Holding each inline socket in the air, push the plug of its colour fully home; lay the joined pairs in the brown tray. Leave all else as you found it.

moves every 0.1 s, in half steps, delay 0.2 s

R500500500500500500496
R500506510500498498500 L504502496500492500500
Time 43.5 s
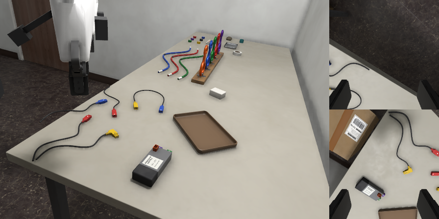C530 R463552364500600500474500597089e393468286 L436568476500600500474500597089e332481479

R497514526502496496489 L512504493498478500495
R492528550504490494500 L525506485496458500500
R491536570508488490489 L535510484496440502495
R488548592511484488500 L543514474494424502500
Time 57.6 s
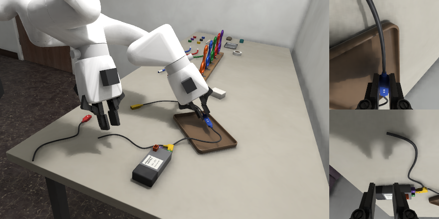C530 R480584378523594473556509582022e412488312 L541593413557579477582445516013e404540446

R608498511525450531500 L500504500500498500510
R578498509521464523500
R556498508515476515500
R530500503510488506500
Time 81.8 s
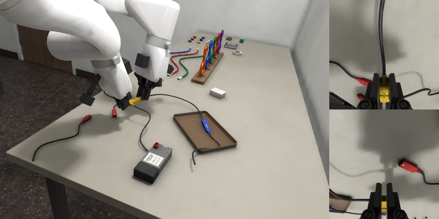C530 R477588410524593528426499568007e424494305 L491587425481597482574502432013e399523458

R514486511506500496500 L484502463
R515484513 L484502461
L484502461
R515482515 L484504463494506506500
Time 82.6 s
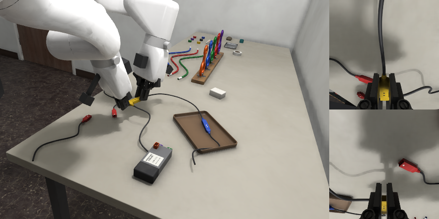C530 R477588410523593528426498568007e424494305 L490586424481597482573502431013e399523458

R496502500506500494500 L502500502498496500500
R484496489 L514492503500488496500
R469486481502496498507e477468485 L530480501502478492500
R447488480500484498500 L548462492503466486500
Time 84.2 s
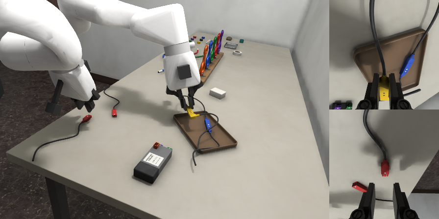C530 R450590406513592537406500534026e419485297 L528588415531593478594473519013e404531445

hold
hold
L500500502
R500504500500500500497 L500500498500500498500
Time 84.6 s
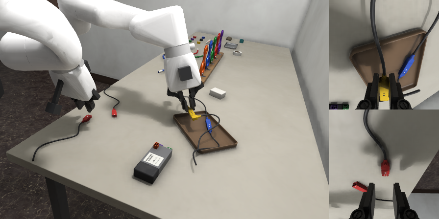C530 R450589406513592537406500534026e419485297 L528588414532592478594473520013e404531445

R498516498 L503504482500502494500
R496530496 L508506464503502488500
R494536496498498500500 L512510444505500482500
R496534498 L513514441505498480500
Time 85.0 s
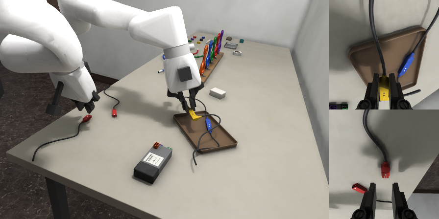C530 R450592406513592537406500534023e420486298 L529588411535591478593469519013e404531446

R498528500 L508526458503500486500
R500522498 L505538484
R498512500 L502536500498500498500
R500504500502500500477 L500524498
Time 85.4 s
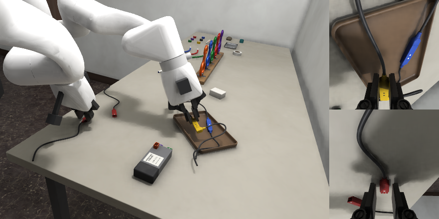C530 R449598405513592536406500533023e421489301 L531593403543588481590460519013e404532446

L500510498
R500500500500500500500
hold
L500498500500500500510
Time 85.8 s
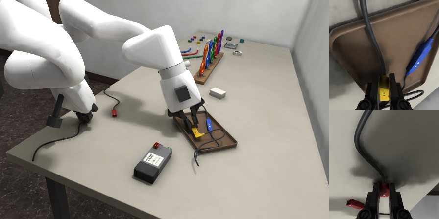C530 R450599405513592537406500533013e421489301 L531597403544588480590460519013e404534446

hold
R500500500
hold
hold
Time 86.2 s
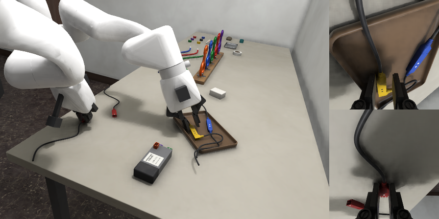C530 R450599406513592537406500533013e421489301 L531596403544588480590460519023e404534446

hold
R500496500
R500484500
R502470500 L500494500
R510460498500502500500 L500478500
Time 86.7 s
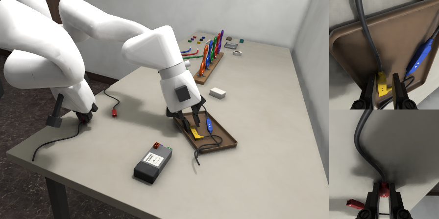C530 R449598405513592537406500533013e421488300 L531596403544588480590460519023e404534446

R520458497500506500500 L498460502
R534462496500510500500 L488450505500500502500
R542470496500512500500 L468456511498500506500
R540478494500512500500 L433468517493498512500
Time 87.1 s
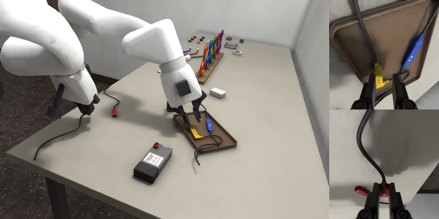C530 R453590405514592537407500536013e420485297 L530590404543588480590460519023e403530448

R528484497 L403484526491498518503
R512492501500502500500 L384494533491498522500
R506500500500502500500 L379496531491498524500
R502502498 L378500533491498524500
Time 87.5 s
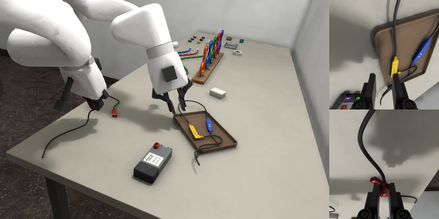C530 R459586404516592536409500541013e420485296 L513585408535591477593470522026e395519464

L378508535489498524500e437476575
L378516533489500526500e435486569
L385518531491500524500e437490559
L397516525493500520500
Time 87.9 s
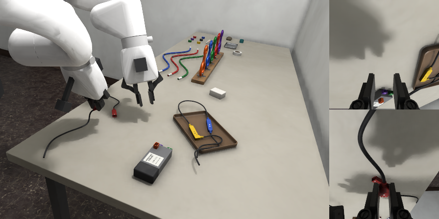C530 R459586404517592536409500542013e420485296 L488586415522593472596486526026e382512479

L415516522493498518500
L437512515493500514500
L460506510496500510500
L480502505
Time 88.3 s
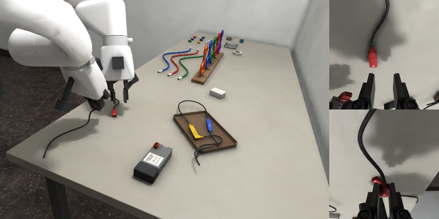C530 R459587404517592536409500542013e420485296 L471589420511594468596497527026e372510487

hold
hold
hold
L502516502500502502497
L502530504500502500496
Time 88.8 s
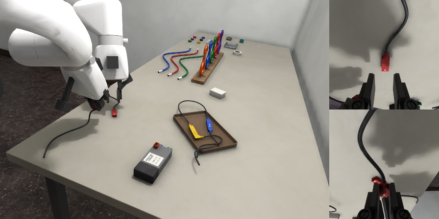C530 R459587404517592536409500542013e420485296 L468589420509594467596500527026e370510488

R500500500 L500538504500502500500
L500532502500502500500
L502528500
L500524502
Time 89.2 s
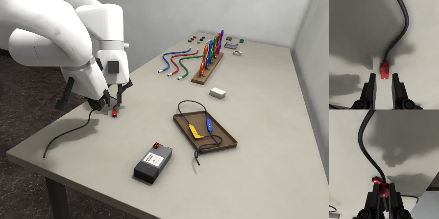C530 R459586404517592536409500542013e420485296 L468595421509594467597500525022e372513488

L500516502
L500504498500502500478
hold
L500500500500500500500
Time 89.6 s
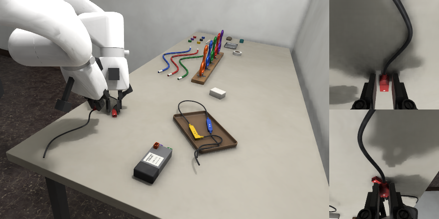C530 R459586404517592536409500542013e420485296 L468599421508594467597500525022e373514488

hold
hold
hold
hold
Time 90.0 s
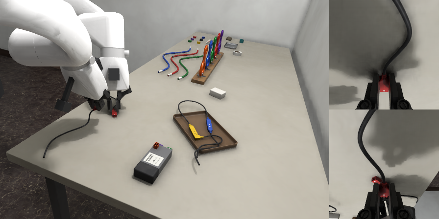C530 R459586404517592536409500542013e420485296 L468599421508594467597500525013e373514488

hold
L500498500
L500484500
L500470500
L500462500
L498468500500502500500
L500476502500510500500e498502502
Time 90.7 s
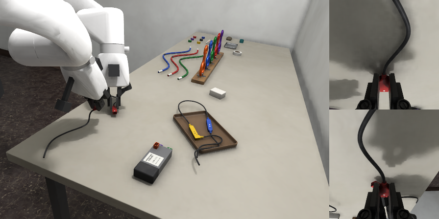C530 R459586404517592536409500542013e420485296 L468594421508594467597500524013e371512488

L500484502502522500500
L500492502504538502500
L500486500502552500500
L500484502500564500500
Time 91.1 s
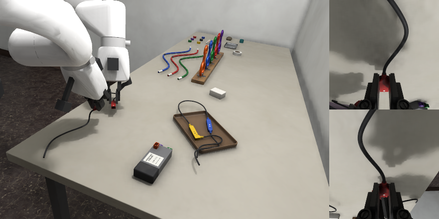C530 R459586404517592536409500542013e420485296 L468590422504594467599500510013e372512488

L496486504500566502500
L496486496498556502500
L491490486498542502500
L489494479498522502500
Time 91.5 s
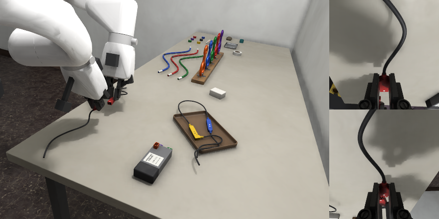C530 R459587404517592536409500542013e420485296 L468587421489594468594500467013e378515485

L489496473
L493500482500502500500
hold
hold
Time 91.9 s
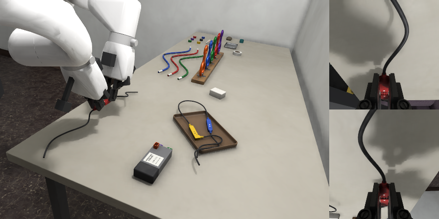C530 R459586404517592536409500542013e420485296 L466587417485594469591500458013e380515483

hold
L498500500498500502500
hold
L498500498498500502500e502510502
L498500496
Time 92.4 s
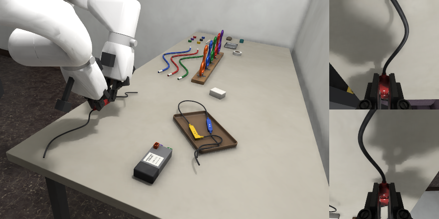C530 R459587404517592536409500542013e420485296 L465587417485593468591500458013e380516484

L496502494
R500498502 L496500494
R502496504502500500500 L496500492
L496500492
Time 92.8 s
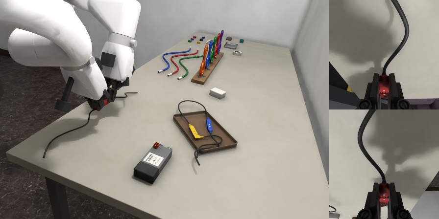C530 R459587404516592536409500542013e420485296 L465587417484593467591501458013e380517484

R504496506 L496500490498502502500
R502494508502500498500 L495500488
hold
L495500486
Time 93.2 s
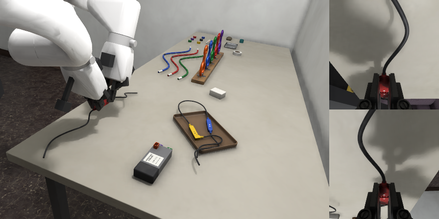C530 R459586404516592536409500542013e420485296 L465587416484593467591501458013e380517484

hold
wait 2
L493500486
R504492510 L491500482
R503490512504498498500 L489500477496504502500
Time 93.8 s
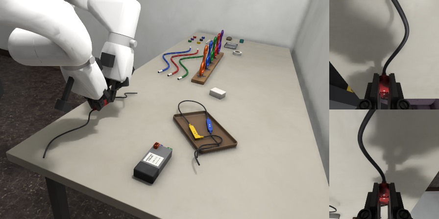C530 R459586404517592535409500542013e420485296 L465587416484593468591501458013e380517484

R505488514506500498500 L489498473
R505486514 L487500471
R505486516508500496500 L485500467496506502500
R507484520 L484500463
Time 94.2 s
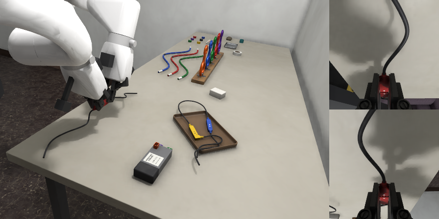C530 R459586404516592535409500542013e420485296 L465586415484593468591501458013e380516483

R507482522 L482500461494506504500
R509482524 L482500461
R509484522508498496500
hold
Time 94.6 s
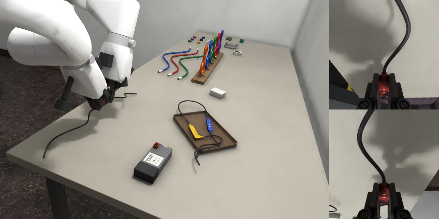C530 R459586404516592536409500542014e420485296 L464586414483593467590501457013e380516483

L485502467
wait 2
R505490516504500496500 L489502479496504502500
R504496510502500498500 L494502490498502500500
R502502504500500498500 L498502500498500500500
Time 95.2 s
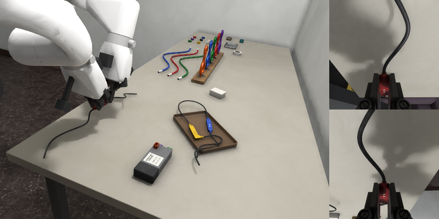C530 R459586404516592536409500542013e420485296 L464586414483593467590501457013e380516483

R500506498500500500500 L504504506500498498500
R500506496 L504502508
R500506496
hold
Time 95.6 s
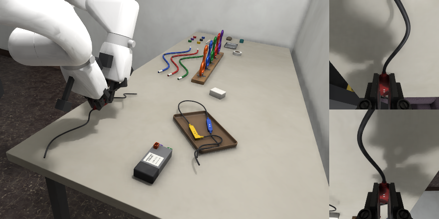C530 R459586404517592536409500542013e420485296 L464586414484593467591500458013e380516484

hold
R498504496498500502511 L504500506
hold
hold
R500498500
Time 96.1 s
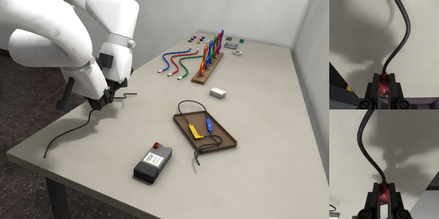C530 R459587404516592536409500542019e420485296 L464587415485593467591500458013e380516484

hold
hold
R500498498
R496482492
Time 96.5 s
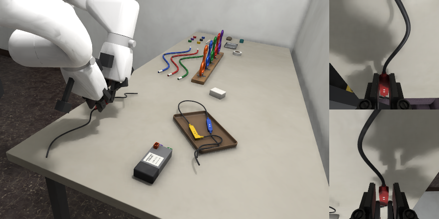C530 R459587404516592536409500542024e420485296 L465587415485593467591500458013e380516484

R491466482
R481458469
R468466453 L502498500
R459470436 L514486501502496498500
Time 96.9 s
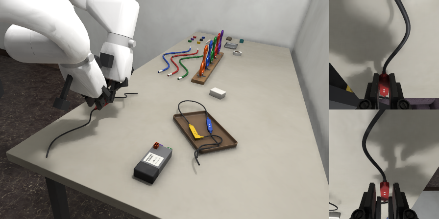C530 R458582402516592536409500542025e417481292 L465586415485593467591500458013e380516484

R453476432e446456450 L530470499502492496500
R459486442e460470454 L550450498502488492500
R472492459e478484465 L566438497503484488500
R485496477e491494480 L584424498503480484500
